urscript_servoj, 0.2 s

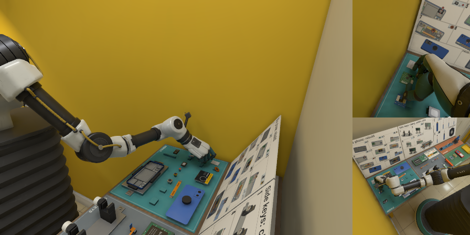R joints 21 23 66 -13 -59 94, 542 -521 19, 42 4 -91, 10 -99 0, 24, tips 17 20 106, 17 74 108, 6 43 75, -10 40 66, -22 39 60. Torso joints 428. Base. Camera -161 -843 521, 77 52 -37, 56 -83 1
servoj([0.3616, 0.4089, 1.1459, -0.2320, -1.0351, 1.6347])
rq_move(192)
set_thumb([0.017, 0.020, 0.106])
set_index([0.017, 0.074, 0.108])
set_middle([0.006, 0.043, 0.075])
set_ring([-0.010, 0.040, 0.066])
set_little([-0.022, 0.039, 0.060])
set_torso([0.428])
set_base([0.000, 0.000, 0.0000])

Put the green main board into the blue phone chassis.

servoj([0.3953, 0.3990, 1.0657, -0.2498, -0.9752, 1.6468])
rq_move(191)
set_little([-0.021, 0.038, 0.060])
set_base([0.000, 0.000, 0.0004])
